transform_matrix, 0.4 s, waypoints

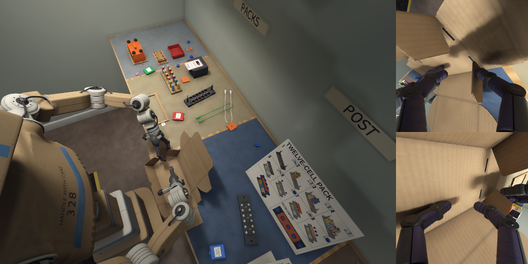R 435 9 883, 13 67 -73, -2 74 68, 36, tips 0 -25 145, 0 27 147. L 438 114 904, 12 -61 -78, 64 65 -41, 47, tips 0 32 146, 0 -31 147. Base. Camera 382 -319 1869, 24 44 -86, 90 -43 3
right matrix: -0.991 -0.015 0.134 0.435 0.079 0.737 0.671 0.009 -0.109 0.676 -0.729 0.883; gripper: 0.036; thumb: 0.000 -0.025 0.145; index: 0.000 0.027 0.147
left matrix: -0.762 0.636 0.118 0.438 0.450 0.652 -0.611 0.114 -0.466 -0.413 -0.783 0.904; gripper: 0.047; thumb: 0.000 0.032 0.146; index: 0.000 -0.031 0.147
base: 0.000 0.000 0.000

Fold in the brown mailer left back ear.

right matrix: -0.991 -0.011 0.131 0.433 0.080 0.739 0.669 0.008 -0.104 0.673 -0.732 0.876; gripper: 0.054; thumb: 0.000 -0.044 0.148; index: 0.000 0.028 0.147
left matrix: -0.704 0.709 0.042 0.437 0.537 0.569 -0.622 0.063 -0.465 -0.415 -0.782 0.905; gripper: 0.044; thumb: 0.000 0.030 0.146
